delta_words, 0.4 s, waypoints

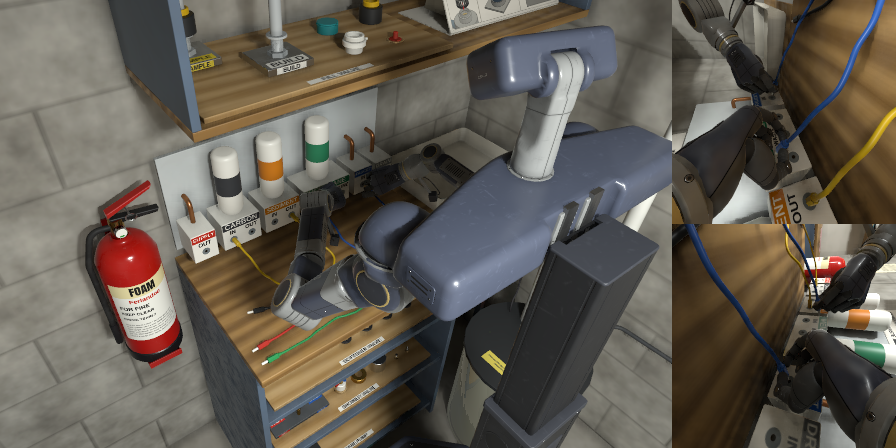R 116 973 1306, -45 68 58, -79 0 -61, 2, tips 18 34 107, 18 58 109, 6 45 62, -10 43 56, -22 42 51. L -29 942 1184, -43 68 59, -81 0 -59, 1, tips 15 -35 106, 21 -57 109, 7 -45 62, -10 -44 55, -22 -43 50. Base. Camera 1040, 1 65 76, 100 -1 0

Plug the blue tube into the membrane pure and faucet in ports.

R right 0 tipaway 0 close 2t500510495i502488493m500500500r500500499l500500500 L left 1 down 1 away 1 close 1t502490495i499509494m500500501r500500500l500501501 B500500500
